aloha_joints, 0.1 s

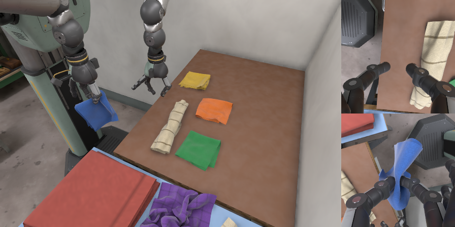R joints 120 37 -115 142 -68 9 22, 342 -158 977, 0 -1 -100, -99 17 0, 1, tips 0 -12 145, 23 77 145, 0 7 147, -23 78 145. L joints 99 21 -110 107 -69 3 0, 475 59 898, 1 -4 -100, 100 10 1, 24, tips 0 22 145, 23 -103 129, 0 -20 147, -23 -103 129. Torso joints 738. Base. Camera 840 -511 1429, -34 63 -70, 89 46 -2
[1.735, 0.369, -1.927, 1.861, -1.200, 0.054, 0.004, 0.19, 0.000, 0.022, 0.145, 0.023, -0.103, 0.129, 0.000, -0.020, 0.147, -0.023, -0.103, 0.129, 2.089, 0.643, -2.011, 2.482, -1.188, 0.163, 0.379, 0.00, 0.000, -0.012, 0.145, 0.023, 0.077, 0.145, 0.000, 0.007, 0.147, -0.023, 0.078, 0.145, 0.738, 0.000, 0.000, 0.000]

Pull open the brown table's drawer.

[1.735, 0.371, -1.927, 1.861, -1.198, 0.054, 0.002, 0.19, 0.000, 0.021, 0.145, 0.023, -0.103, 0.129, 0.000, -0.020, 0.147, -0.023, -0.102, 0.130, 2.088, 0.640, -2.011, 2.480, -1.188, 0.165, 0.380, 0.00, 0.000, 0.004, 0.137, 0.023, 0.078, 0.145, 0.000, -0.018, 0.134, -0.023, 0.078, 0.145, 0.738, -0.001, 0.000, -0.007]
